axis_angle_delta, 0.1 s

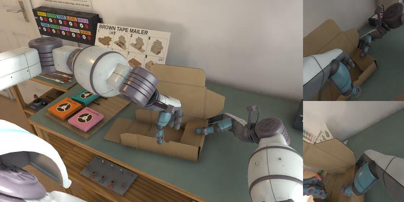R 724 -240 53, -43 84 -33, 89 33 -32, 49, tips 38 10 153, 22 105 155, 8 54 83. L 594 -174 118, -8 -1 -100, -100 3 8, 74, tips 21 -11 153, 30 -104 154, 6 -105 154. Base. Camera 56 -500 710, 66 47 -59, 54 -84 -6

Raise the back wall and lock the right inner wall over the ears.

right position: -0.2 0.0 -1.1; rotation: 0.15 -0.89 0.44 1.0; gripper: 3.3; thumb: -1.6 1.4 -0.1; index: 0.0 -1.3 -0.1; middle: 0.0 0.0 0.0
left position: 1.1 -1.3 0.7; rotation: -0.05 -0.09 -1.00 15.6; thumb: 0.0 0.0 0.0; index: 0.0 0.0 0.0; middle: 0.0 0.0 0.0
base: 0.0 0.0 0.0
